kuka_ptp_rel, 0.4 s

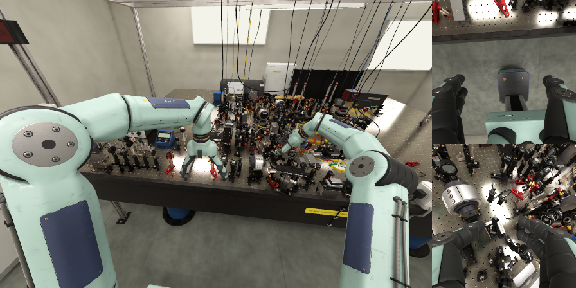R joints 9 47 6 54 -16 63 -2, 854 -284 1081, 45 33 -83, 83 -49 25, 66, tips 0 -51 177, 15 38 178, -15 38 178. L joints -24 19 0 98 -44 86 96, 518 122 1147, 0 0 -100, 0 -100 0, 152, tips 0 92 177, 15 -91 178, -15 -91 178. Torso joints 522. Camera 58 11 1626, 82 10 -57, 12 -99 0

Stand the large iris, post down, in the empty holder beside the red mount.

R: PTP_REL {A1 4.10, A2 4.22, A3 2.24, A4 -6.22, A5 4.45, A6 8.22, A7 -0.28}
R: GRIP(48.2)
R: SET_thumb({thumb_x 0.0, thumb_y 8.4, thumb_z -0.9})
R: SET_index({index_x 0.0, index_y -8.2, index_z -0.9})
R: SET_middle({middle_x 0.0, middle_y -8.2, middle_z -0.9})
L: PTP_REL {A1 0.01, A2 -0.07, A3 0.00, A4 0.08, A5 0.01, A6 -0.03, A7 0.01}
